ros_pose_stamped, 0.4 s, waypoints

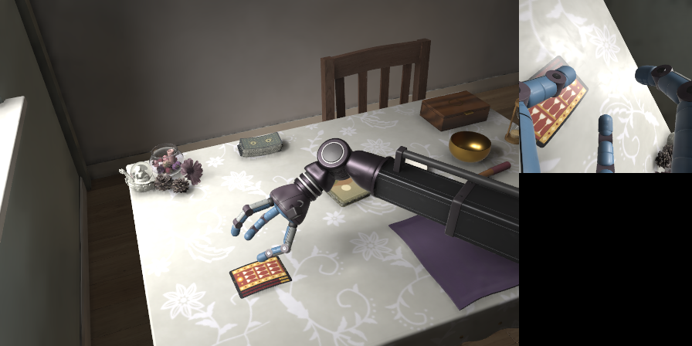R 608 -552 102, 83 8 -55, 33 -88 36, 69, tips 0 -42 146, 37 21 146, -37 21 146. Camera 765 121 779, -22 -78 -59, -95 31 -6
pose: {position: {x: 0.6078, y: -0.5520, z: 0.1024}, orientation: {x: 0.849, y: 0.237, z: 0.466, w: 0.080}}
gripper: {position: 0.0688}
thumb: {thumb_x: 0.0000, thumb_y: -0.0424, thumb_z: 0.1463}
index: {index_x: 0.0367, index_y: 0.0212, index_z: 0.1463}
middle: {middle_x: -0.0367, middle_y: 0.0212, middle_z: 0.1463}

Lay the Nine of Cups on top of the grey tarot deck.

pose: {position: {x: 0.6037, y: -0.5489, z: 0.0531}, orientation: {x: 0.856, y: 0.242, z: 0.451, w: 0.074}}
gripper: {position: 0.0683}
thumb: {thumb_x: 0.0000, thumb_y: -0.0425, thumb_z: 0.1463}
index: {index_x: 0.0371, index_y: 0.0213, index_z: 0.1462}
middle: {middle_x: -0.0371, middle_y: 0.0213, middle_z: 0.1462}
